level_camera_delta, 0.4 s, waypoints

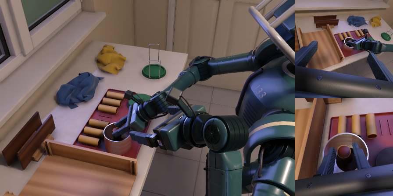R -107 779 792, -74 67 7, 8 -1 100, 38. L 18 481 511, -57 50 65, 74 -4 67, 110. Base. Camera 1669, 0 62 78, 100 0 0

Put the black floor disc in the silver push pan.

R506488504500499501540 L500500500 B500500500
